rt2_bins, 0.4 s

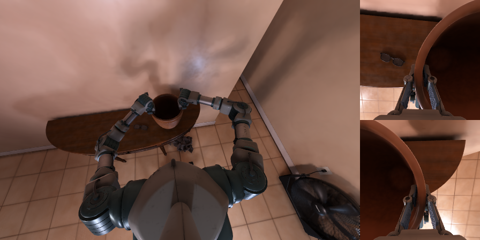R 577 -114 934, 25 5 -97, 2 -100 -4, 13. L 576 116 938, 25 -1 -97, 3 -100 2, 13. Base. Head -10 62. Camera 65 -11 1729, 45 -8 -89, -17 -99 0

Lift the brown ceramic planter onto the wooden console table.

0 128 128 125 127 127 127 255 129 128 125 128 128 128 255 128 128 128 128 128
